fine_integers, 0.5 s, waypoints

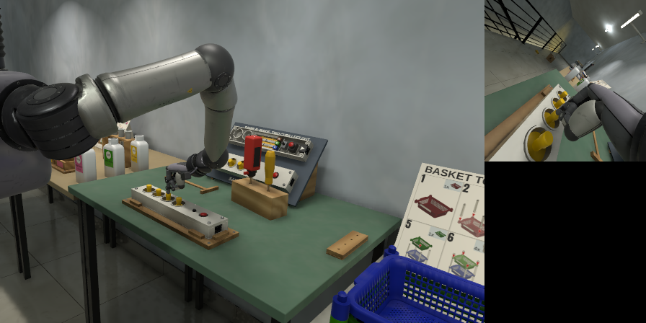R 472 -57 76, -2 35 -94, 19 92 34, 0, tips 18 37 68, 14 40 104, 5 37 63, -8 34 55. Base. Camera -307 -666 433, 87 42 -26, 45 -89 5
47170,-5746,7611,-2869,-30291,-5497,0,1786,3703,6759,1449,3977,10445,519,3677,6275,-832,3397,5539,0,0,0

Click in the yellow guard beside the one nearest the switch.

46695,-7768,8540,-2909,-30244,-5272,0,1737,3725,6792,1397,4149,10497,530,3667,6338,-805,3335,5557,5,-1,-1
